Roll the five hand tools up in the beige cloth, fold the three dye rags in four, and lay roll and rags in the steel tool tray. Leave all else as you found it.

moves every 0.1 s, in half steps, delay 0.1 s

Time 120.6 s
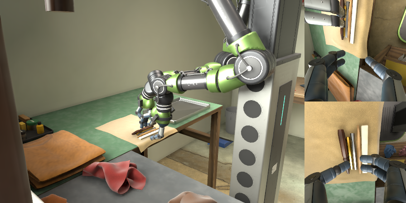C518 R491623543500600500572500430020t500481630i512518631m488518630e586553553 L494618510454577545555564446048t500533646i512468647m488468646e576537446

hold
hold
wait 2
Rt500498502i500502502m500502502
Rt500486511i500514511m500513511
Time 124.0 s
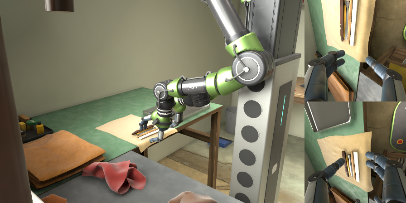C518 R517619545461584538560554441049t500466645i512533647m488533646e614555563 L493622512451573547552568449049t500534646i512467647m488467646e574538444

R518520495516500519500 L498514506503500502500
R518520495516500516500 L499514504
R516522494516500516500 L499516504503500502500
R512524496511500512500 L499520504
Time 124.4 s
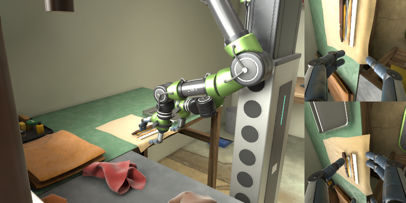C518 R520623545453575546554566447050t500466645i512533647m488533646e613555563 L493624513450571549551570450049t500534646i512467647m488467646e574538444

R508530498509500508500 L498524503
R504536501 L498530503
R502540501 L498534503
R499542502 L498536503
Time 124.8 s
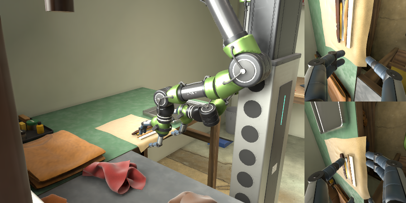C518 R521628544450571550550571451050t500466645i512533647m488533646e610556561 L493628513449571549551571451049t500534646i512467647m488467646e572539445

R499540502 L498536503
R499532502 L499528502
R499522502 L499520502
R499512502
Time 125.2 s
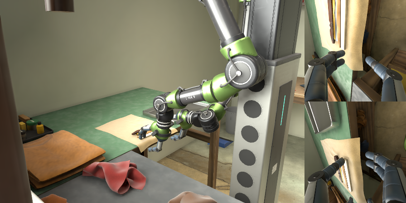C518 R521634545450571550551571451050t500466645i512533647m488533646e607556557 L492634514449571549551571451049t500534646i512467647m488467646e570541447

R500506500
hold
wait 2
L500502500
R499502502 L499504502
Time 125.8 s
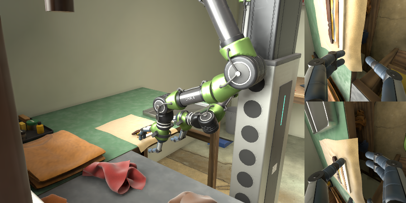C518 R521635545450571550551571451050t500466645i512533647m488533646e606556557 L492635514449571549551571451049t500534646i512467647m488467646e570541447

R497502505499498502500 L498504503499500502500
R494504508 L495506507
R493504510 L494504508
R490502510 L492504509
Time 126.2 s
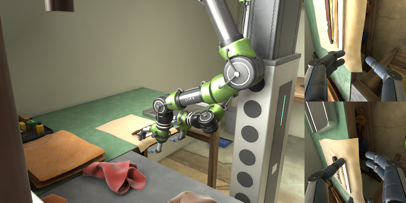C518 R520635545449571549551571451050t500466645i512533647m488533646e606556557 L492635514449571549550571451049t500534646i512467647m488467646e569542447

R490500510 L490500510
R490498510 L490500510
R490498510 L490500510
R490498510 L492500509
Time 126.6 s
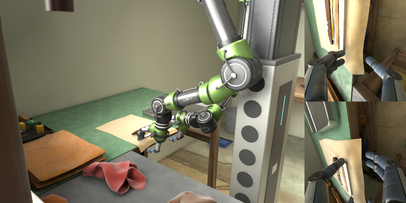C518 R518636547449571549551571451050t500466645i512533647m488533646e606556557 L490636516449571549550571450049t500534646i512467647m488467646e567543448

R492496509 L492496509
R493492507 L493492507
R497488505 L495488507
R499486502 L498486503
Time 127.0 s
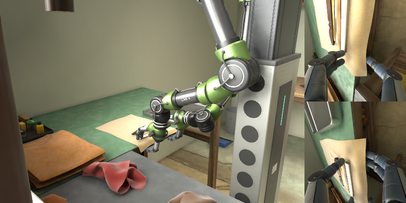C518 R517635548449571549551571451050t500466645i512533647m488533646e606556557 L489636517449571549550571450049t500534646i512467647m488467646e566544449

R500486500 L500484500
R500486500 L500484500
R502484501 L500484500
R502484501 L502484501
